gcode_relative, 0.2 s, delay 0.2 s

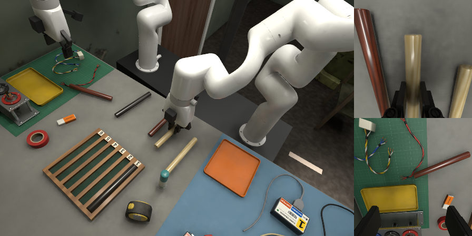R 490 -355 189, 0 0 -100, 0 100 0, 89. L 375 93 47, 0 0 -100, 0 100 0, 19. Camera 805 327 705, -55 -30 -78, -62 77 14

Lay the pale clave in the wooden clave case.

T2 G91 G1 X44.6 Y-6.4 Z7.5 A0.0 B0.0 C0.0 S11.0
